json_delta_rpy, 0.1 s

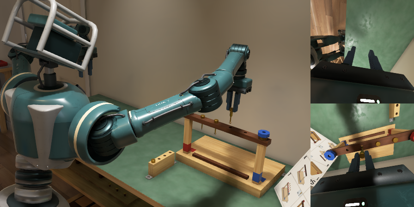R 571 -343 306, -1 1 -100, 0 100 1, 16. L 400 331 334, -1 1 -100, 100 -2 -1, 39. Base. Camera -477 -886 764, 70 62 -36, 67 -74 2

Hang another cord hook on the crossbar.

{"right": {"position": {"x": 0.1, "y": -0.4, "z": -0.1}, "grip": 0.00}}
